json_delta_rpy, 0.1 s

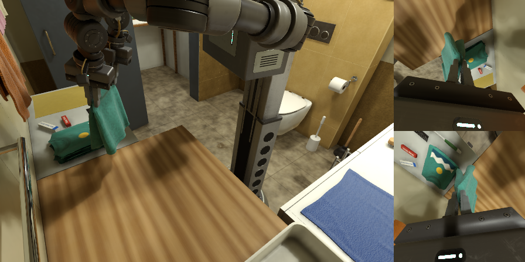R 549 -12 1176, 26 -1 -97, -87 43 -24, 7. L 613 120 1176, 17 -20 -97, 87 -43 24, 8. Base. Camera 557 762 1513, -31 -72 -62, -92 39 0

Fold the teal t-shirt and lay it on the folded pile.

{"right": {"grip": 0.06}, "left": {"grip": 0.06}, "base": {"forward": 0.0, "left": 0.0, "turn_left": -1.5}}
